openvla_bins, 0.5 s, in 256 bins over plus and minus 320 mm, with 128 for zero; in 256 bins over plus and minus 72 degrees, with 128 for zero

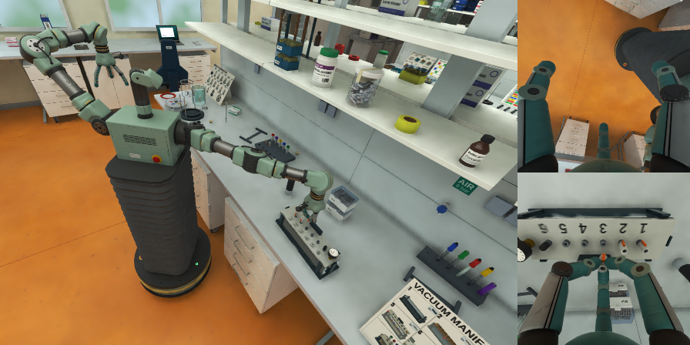R 238 205 1075, -2 73 69, 0 -69 73, 7, tips 0 -13 145, 9 5 145, -9 5 145. L -813 -504 1293, -11 76 64, 99 13 1, 142, tips 0 82 147, 71 -41 147, -71 -41 147. Base. Camera 1903, 11 -76 -64

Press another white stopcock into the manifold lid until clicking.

127 133 131 128 128 128 0 128 127 129 130 129 130 126 129 130 128 128 128 128 128 128 255 128 128 128 128 128 128 128 128 128 128 128 128
